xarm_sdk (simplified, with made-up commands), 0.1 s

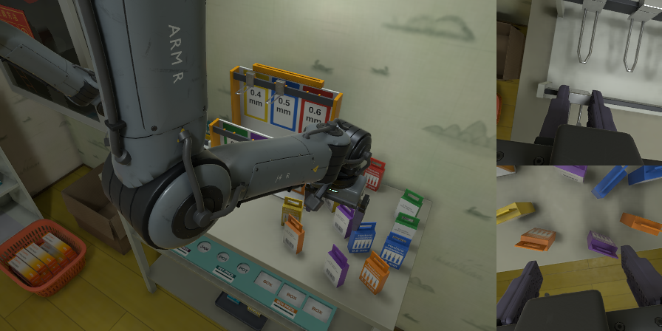R 374 -226 191, 13 3 -99, 26 -97 0, 94. L 281 438 85, 40 10 -91, 24 -97 0, 25. Base. Camera -98 -459 753, 52 55 -65, 72 -69 -1
right.set_servo_cartesian([373.6, -225.8, 191.5, 180.0, -7.8, 14.9])
right.set_gripper_position(850)
left.set_servo_cartesian([281.1, 437.7, 85.3, 179.8, -24.1, 14.0])
left.set_gripper_position(225)
base.move(0.0, 0.0, 0.0)

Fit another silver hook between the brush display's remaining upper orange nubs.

right.set_servo_cartesian([373.7, -226.1, 191.2, 180.0, -7.8, 14.9])
left.set_servo_cartesian([281.1, 437.7, 90.3, 179.9, -24.1, 14.0])
left.set_gripper_position(180)
